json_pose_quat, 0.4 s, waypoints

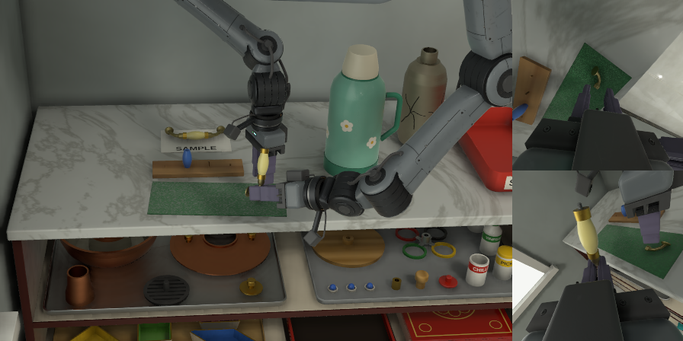R 72 76 107, 45 83 -32, 77 -54 -33, 7. L 206 65 68, 0 1 -100, -89 -45 0, 28. Base. Camera -1371 81 1043, 85 0 -52, 2 -100 3
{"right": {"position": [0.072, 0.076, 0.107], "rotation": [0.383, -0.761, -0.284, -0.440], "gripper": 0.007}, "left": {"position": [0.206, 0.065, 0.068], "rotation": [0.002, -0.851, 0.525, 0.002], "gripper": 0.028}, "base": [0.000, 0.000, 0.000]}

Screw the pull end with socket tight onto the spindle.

{"right": {"position": [0.072, 0.076, 0.108], "gripper": 0.000}, "left": {"position": [0.207, 0.065, 0.016], "rotation": [0.001, -0.851, 0.525, 0.001]}}
